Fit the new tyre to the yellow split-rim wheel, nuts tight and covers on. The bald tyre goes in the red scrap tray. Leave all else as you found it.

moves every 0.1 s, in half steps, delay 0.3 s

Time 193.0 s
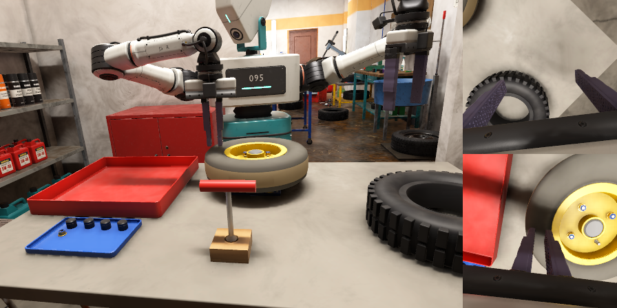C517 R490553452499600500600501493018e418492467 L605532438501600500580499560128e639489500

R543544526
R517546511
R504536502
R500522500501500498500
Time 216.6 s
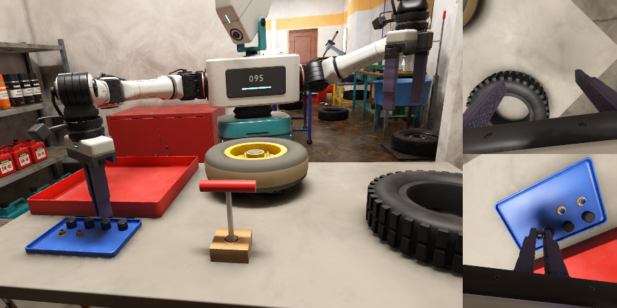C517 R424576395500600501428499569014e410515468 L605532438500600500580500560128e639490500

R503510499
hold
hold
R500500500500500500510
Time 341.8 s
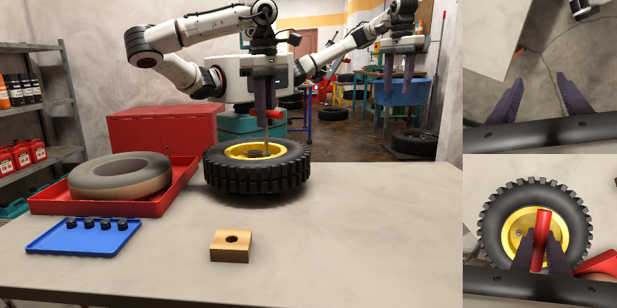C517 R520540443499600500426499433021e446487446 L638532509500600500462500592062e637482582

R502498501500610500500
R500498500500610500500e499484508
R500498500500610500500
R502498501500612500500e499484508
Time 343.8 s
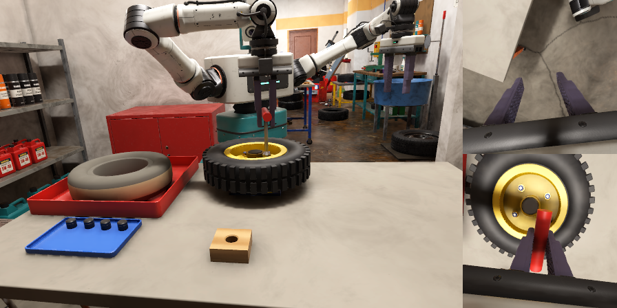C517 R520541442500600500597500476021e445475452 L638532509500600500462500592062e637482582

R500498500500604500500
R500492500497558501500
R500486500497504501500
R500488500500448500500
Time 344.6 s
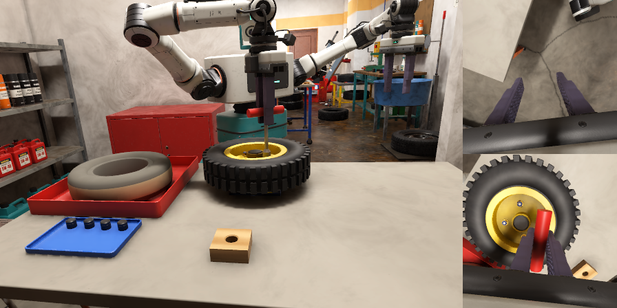C517 R520539442500600500557500418021e445476452 L638532509500600500462500592062e637482582

R500500500499386502500e503514493
R502500501499386502500e503504497
R502498501500386500500
R500498500502386501500e500510494
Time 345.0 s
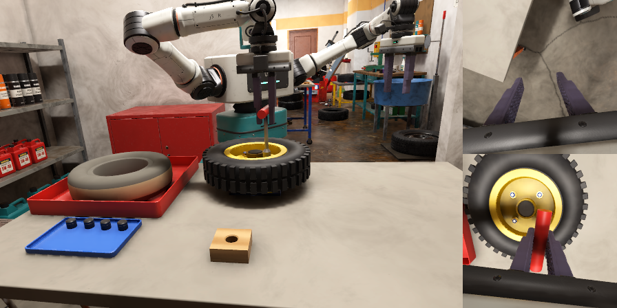C517 R520539442500600500598500480021e445479450 L638532509500600500462500592062e637481582

R500500500500386500500
R499500502500386500500
R499500502499386502500e503512493
R500498500500386500500
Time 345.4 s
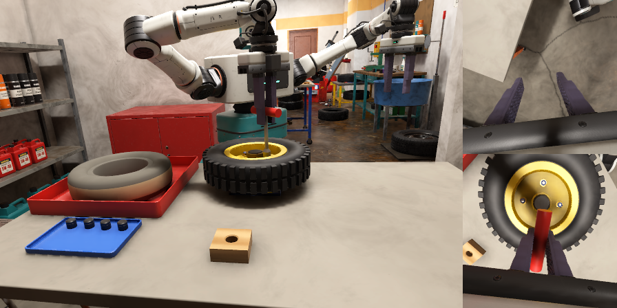C517 R520539442500600500570500571021e445482448 L638532509500600500462500592062e637482582

R502498501500386500500e502512494
R500500500500386500500
R500500500498386499500e500514494
R500498500498386499500
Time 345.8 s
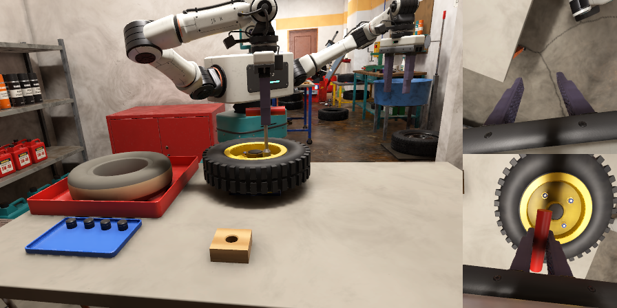C517 R520539443500600501490499599021e446485447 L638532509500600500462500592062e637482582

R497498501500386500500e502508496
R500500500500386500500
R500498500500386500500
R498500499500386500500e504510495
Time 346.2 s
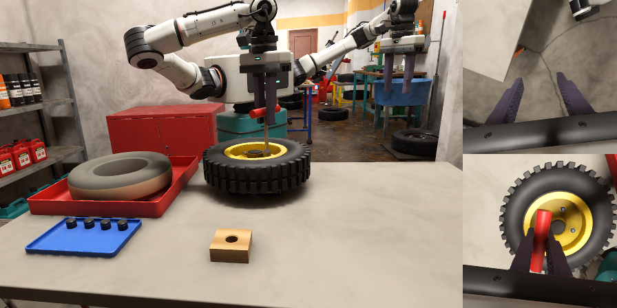C517 R520539443500600500417500555021e446488445 L638532509500600500462500592062e637482582

R500500500500386500500
R500498500500386500500
R500500500500394500500e502510496
R500506500500436500500
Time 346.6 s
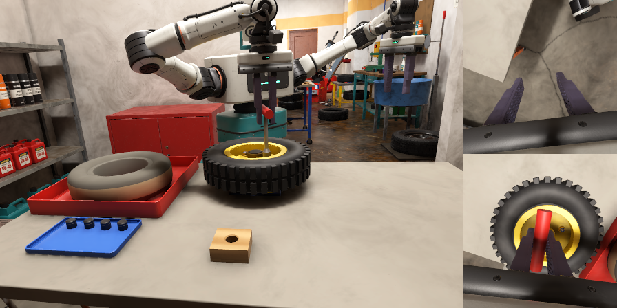C517 R520539442500600500404500471021e447491444 L638532509500600500462500592062e637482582

R499512502500478500500
hold
R500502500
hold
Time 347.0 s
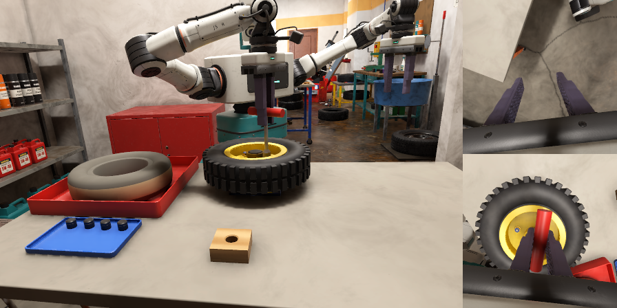C517 R520539442500600500438500422021e448492443 L638532509500600500462500592062e637482582

hold
R500498500500548500500
R500498500500598500500e496488505
R500498500500614500500
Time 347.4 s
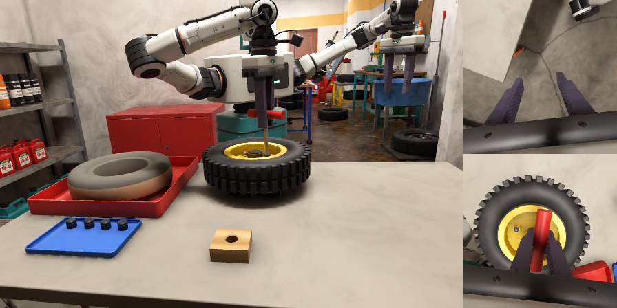C517 R520541443500600500439500421021e447493443 L638532509500600500462500592062e637482582

R499498502500614500500
R500498500500614500500e498486506
R502498501500614500500
R502498501500614500500
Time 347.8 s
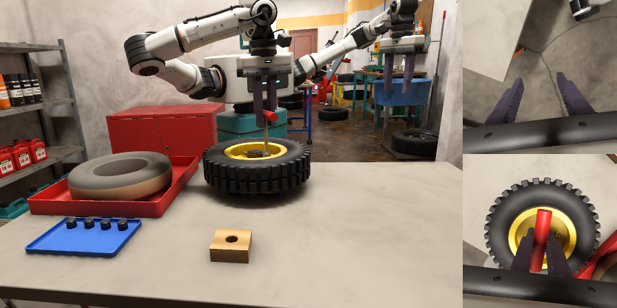C517 R520541443500600500402500478021e447492444 L638532509500600500462500592062e637482582

R502498501500614500500e500484506
R502498501500614500500
R500498500500616500500
R500498500500616500500e497486507
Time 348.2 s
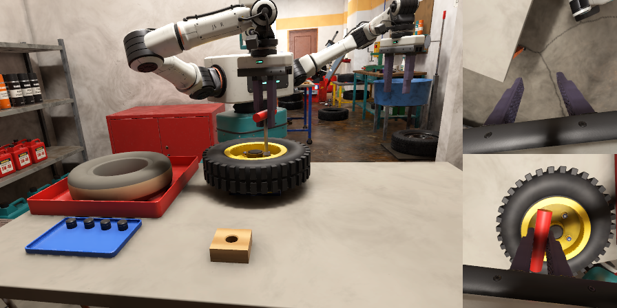C517 R520541443500600500428500570021e446488445 L638532509500600500462500592062e637482582

R501498498500614500500
R501498498500614500500e497484507
R500498500500614500500
R500500500498614499500e496484509
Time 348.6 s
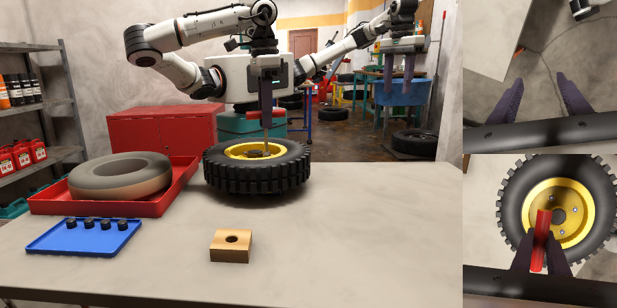C517 R520541443500600500498500600021e446486446 L638532509500600500462500592062e637482582

R500500500498614499500
R501498498500616500500
R501498498500616500500e499482508
R500498500500614500500
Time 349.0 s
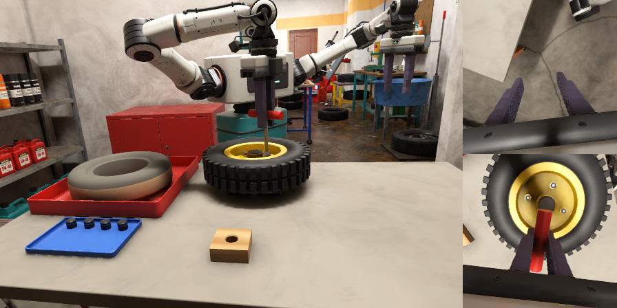C517 R520541443500600500583500556021e445482448 L638532509500600500462500592062e637482582

R500498500498614499500e497480512
R498500499498614499500
R498500499500614500500e499480513
R500500500500614500500
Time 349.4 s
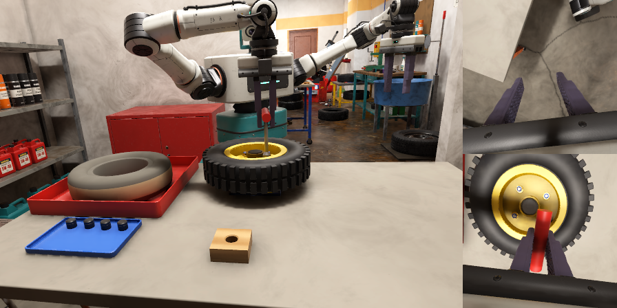C517 R520541442500600500596500472021e445478450 L638532509500600500462500592062e637482582

R500498500499606502500
R500492500497560501500
R498486499498504499500
R498488499500448500500e498502499
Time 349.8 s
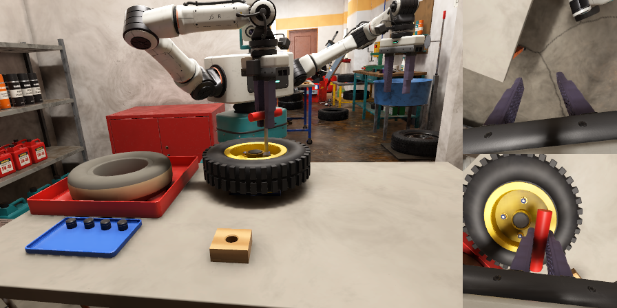C517 R520541442500600500550500413021e445475452 L638532509500600500462500592062e637482582

R500496500500406500500e500510494
R502498501500388500500
R500500500500386500500
R500500500500388500500e502516490
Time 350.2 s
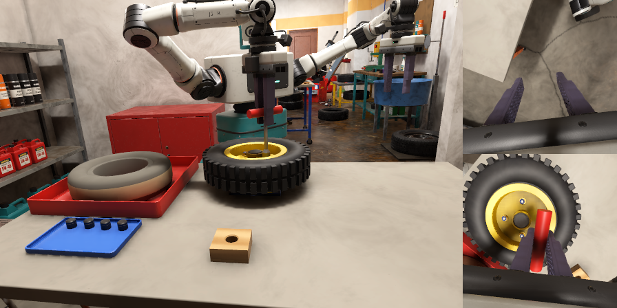C517 R519539442500600500559500420021e445474453 L638532509500600500462500592062e637482582

R500500500499386502500
R502498501499386502500
R502498501502386501500e503514493
R500500500500386500500
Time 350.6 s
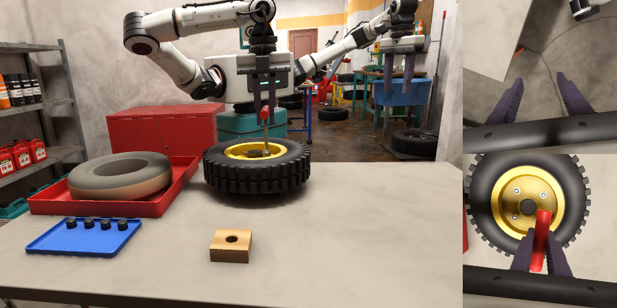C517 R520539442500600500600500506021e445479450 L638532509500600500462500592062e637482582

R499500502500386500500
R499498502500386500500e501514492
R500498500500386500500
R500500500500386500500e502510494
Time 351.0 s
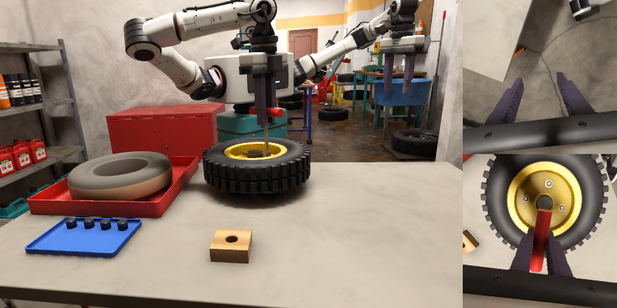C517 R520539442500600500559500580021e446484448 L638532509500600500462500592062e637482582

R500500500500386500500
R500498500498386499500
R499500502498386499500e502510496
R499500502500386500500
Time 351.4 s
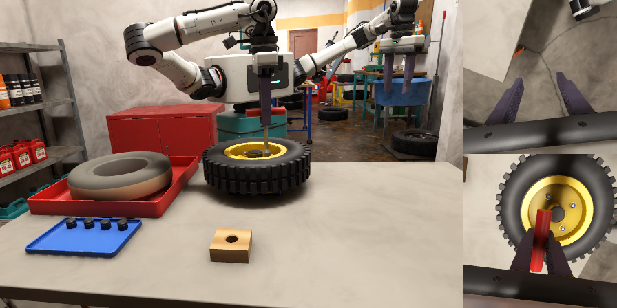C517 R520539443500600501487499599021e446486446 L638532509500600500462500592062e637482582

R500498500500386500500
R500498500500386500500e504508495
R500500500500386500500
R500500500500386500500
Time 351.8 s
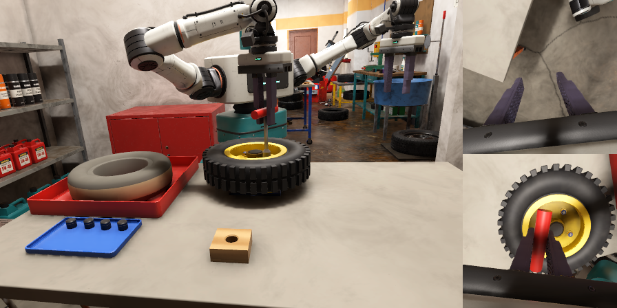C517 R520539443500600500410500543021e447490445 L638532509500600500462500592062e637482582

R498500499500386500500e502510496
R498498499500386500500
R500498500500394500500
R500506500500436500500
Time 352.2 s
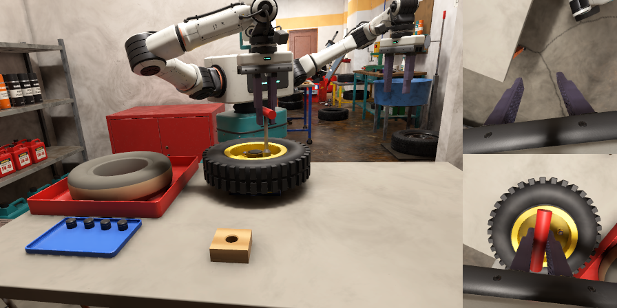C517 R520539443500600500409500458021e447492444 L638532509500600500462500592062e637482582

R500512500500478500500e496502500
R500510500
hold
hold
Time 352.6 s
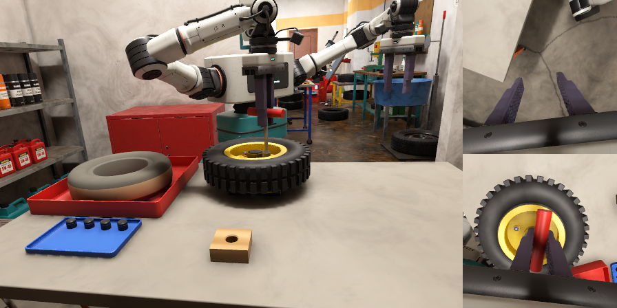C517 R520540442500600500442500419021e447494443 L638532509500600500462500592062e637482582

hold
R500498500500548500500
R500498500500598500500
R500498500500614500500e495484507
R499498502500614500500
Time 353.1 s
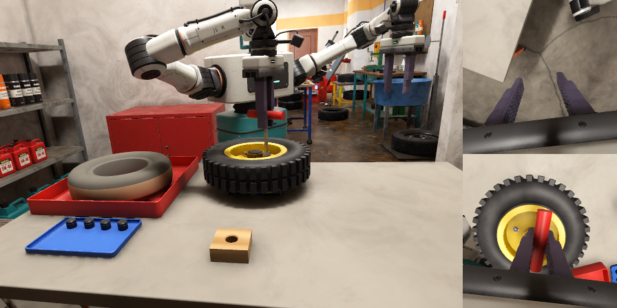C517 R520541442500600500438500422021e447494443 L638532509500600500462500592062e637482582

R499498502499614502500
R502498501499616502500e500486504
R502498501500616500500
R500498500500614500500
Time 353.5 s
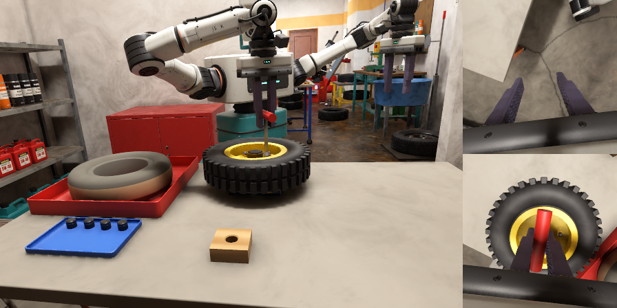C517 R519541443500600500400500497021e447491444 L638532509500600500462500592062e637482582

R500498500500614500500e498486506
R500498500500616500500
R502498501500616500500e497484507
R502498501500616500500
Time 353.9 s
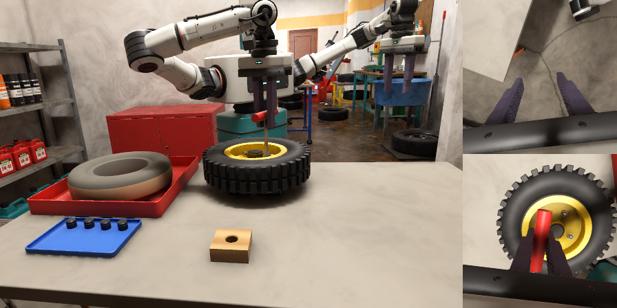C517 R520541443500600500427500568021e446489445 L638532509500600500462500592062e637482582

R501498498500616500500
R501498498500614500500e497484507
R501498498498614499500
R500498500498616499500e496484509
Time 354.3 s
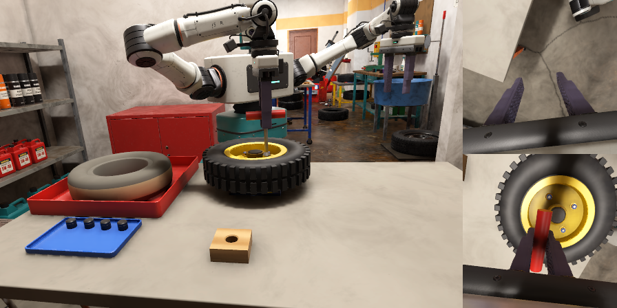C517 R520541443500600500507500600021e446486446 L638532509500600500462500592062e637482582

R501498498498616499500
R501498498500614500500e499484508
R501498498500614500500
R498498499498616499500e495482511
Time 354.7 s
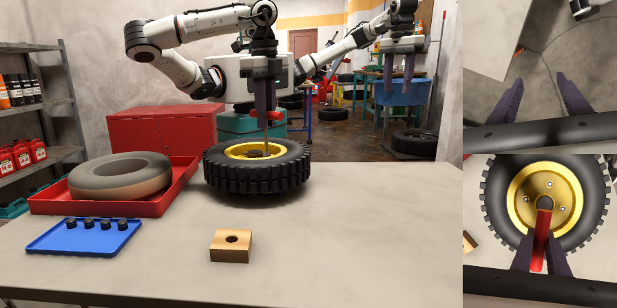C517 R520541443500600500582500557021e446483448 L638532509500600500462500592062e637482582

R498498499498616499500
R500498500498616499500
R500500500499616502500e502478512
R500498500499606502500
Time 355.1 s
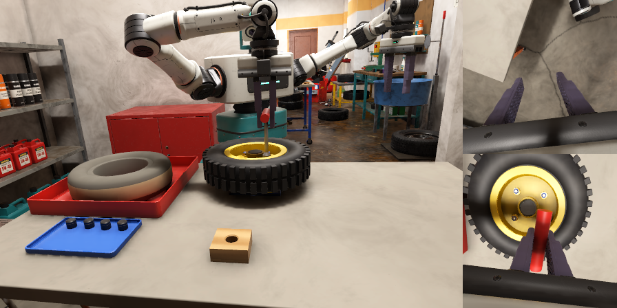C517 R520541442500600500593500462021e445479450 L638532509500600500462500592062e637482582

R498492499498560499500
R498486499498504499500
R500488500500446500500
R502496501499404502500e503510493
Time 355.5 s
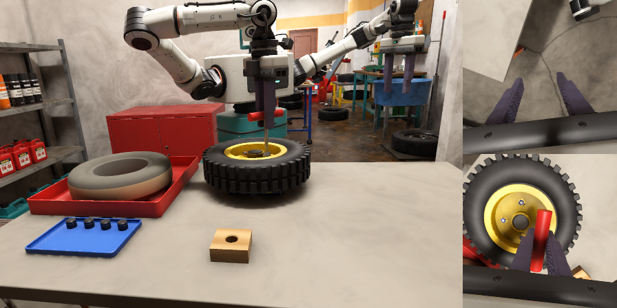C517 R520541442500600500537500407021e445475452 L638532509500600500462500592062e637482582

R500500500500390500500
R500498500500388500500e499516491
R500500500500386500500
R502500501500386500500
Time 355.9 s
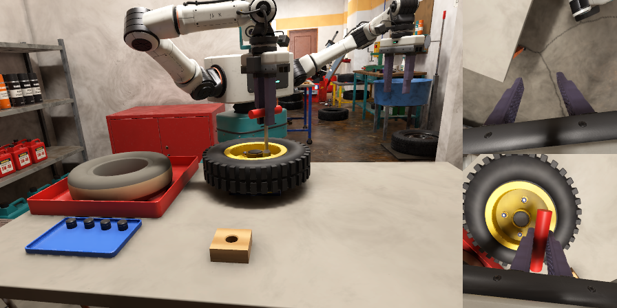C517 R520539442500600499576500435021e445478451 L638532509500600500462500592062e637482582

R502500501502386501500e503512493
R500498500499386502500
R499498502499386502500
R499500502500386500500e500512494
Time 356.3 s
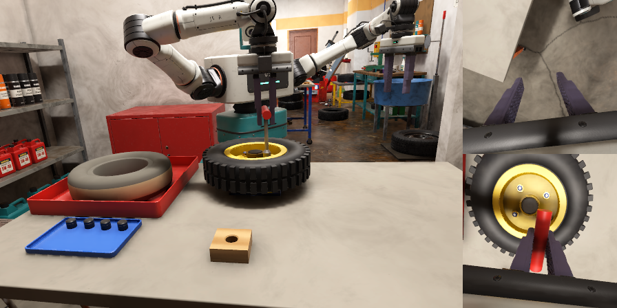C517 R520539442501600500600499506021e445481449 L638532509500600500462500592062e637482582

R500500500500386500500
R500498500500386500500
R500500500500386500500e502512494
R500500500500386500500
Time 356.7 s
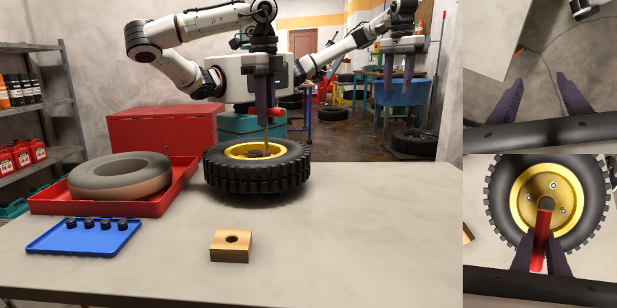C517 R520539442500600500550500587021e446484447 L638532509500600500462500592062e637482582

R499498502500386500500
R499498502500386500500e502512494
R500500500500386500500
R500500500498386499500e502510496
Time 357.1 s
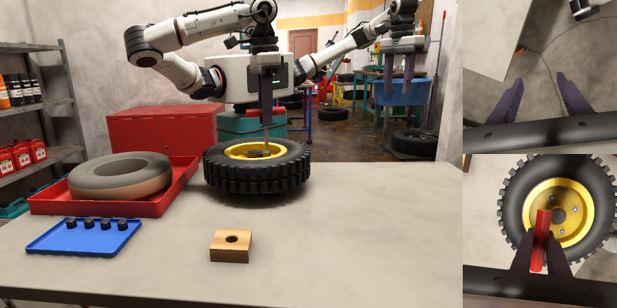C517 R520539443500600500465500594021e447488445 L638532509500600500462500592062e637482582

R498500499500386500500
R498498499500386500500e502508496
R500498500500386500500
R500498500500386500500
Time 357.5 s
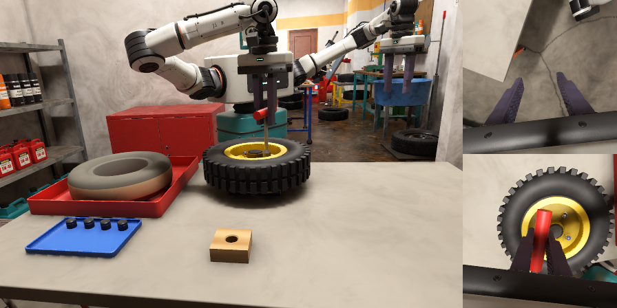C517 R520539443500600500405500532021e447491444 L638532509500600500462500592062e637482582

R500500500500386500500e502510496
R500500500500394500500
R500506500500436500500
R500512500500478500500
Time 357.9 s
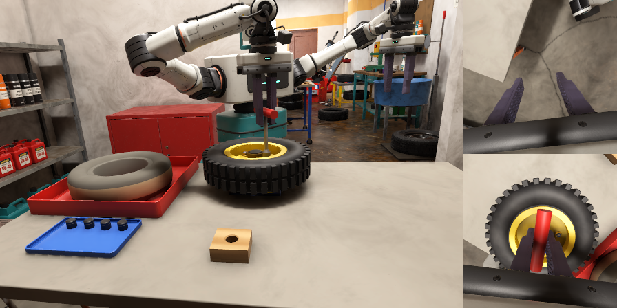C517 R519539443500600500410500457021e448493443 L638532509500600500462500592062e637482582

R500508500
R500502500
hold
hold
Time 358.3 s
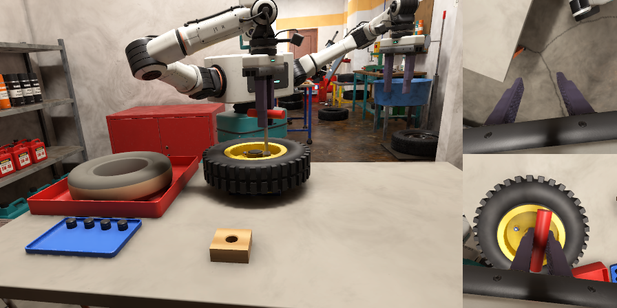C517 R520541442500600500443500418021e447495443 L638532509500600500462500592062e637482582

R500500500500540500500
R500498500500582500500e496488505
R500498500500594500500
R500498500500594500500
R500498500500594500500
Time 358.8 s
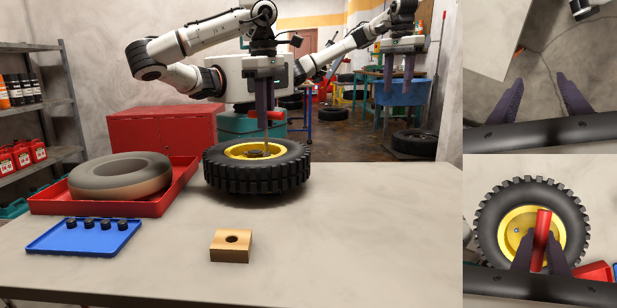C517 R520541443500600500433500426021e447495443 L638532509500600500462500592062e637482582

R499498502500596500500e498486506
R499498502500596500500
R502498501499594502500
R502498501500594500500e500488504
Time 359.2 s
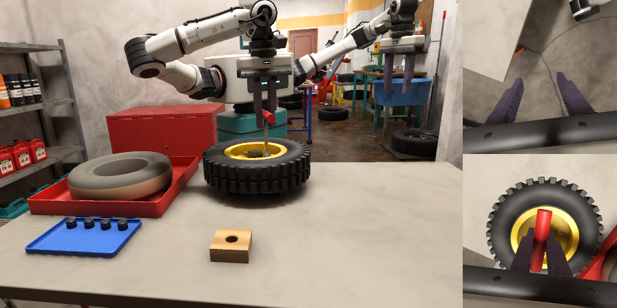C517 R520541442500600500401500490021e447493444 L638532509500600500462500592062e637482582

R500498500500596500500
R500498500500596500500
R502498501500594500500e498488504
R502498501500594500500
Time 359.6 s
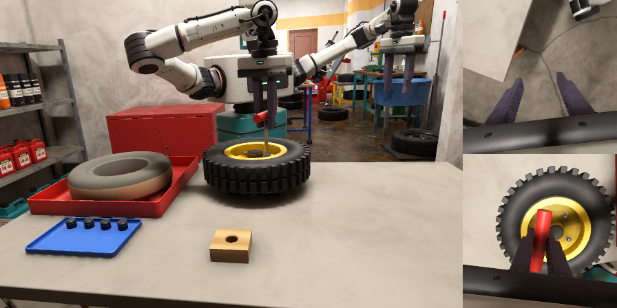C517 R520541443500600500425500567021e446490445 L638532509500600500462500592062e637482582

R500498500500596500500
R500498500500596500500e497486507
R501498498500596500500
R501498498500594500500
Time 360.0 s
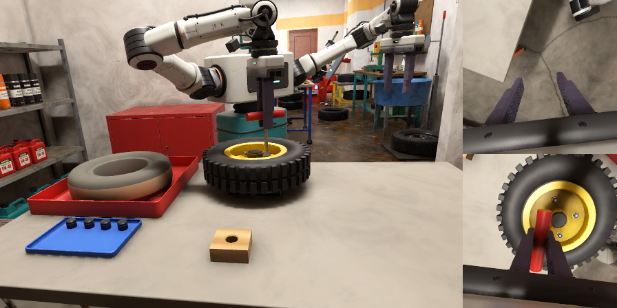C517 R520541443500600500489500599021e446488446 L638532509500600500462500592062e637481582

R500498500498594499500e497486507
R500498500498596499500
R501498498498596499500
R501498498500596500500e500486506
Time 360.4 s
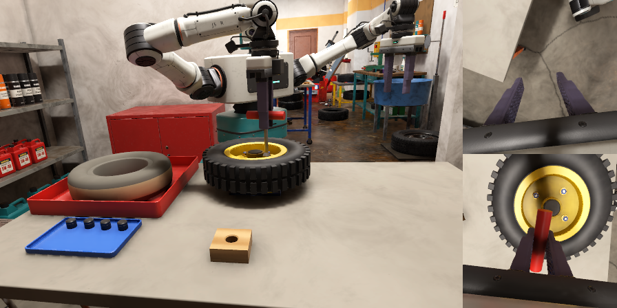C517 R520541442500600500559500581021e446485447 L638532509500600500462500592062e637482582

R501498498500590500500
R501498498498556499500
R500498500498524499500
hold
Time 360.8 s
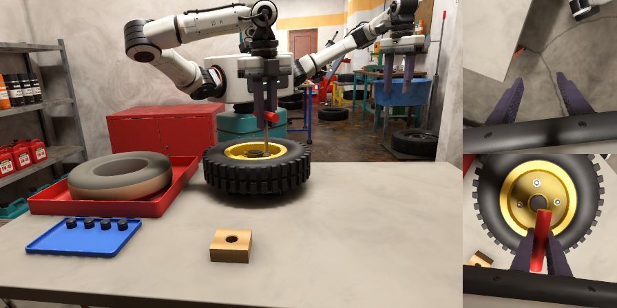C517 R520541442500600500597500523021e446482448 L638532509500600500462500592062e637482582

R500498500500498500500
hold
hold
hold
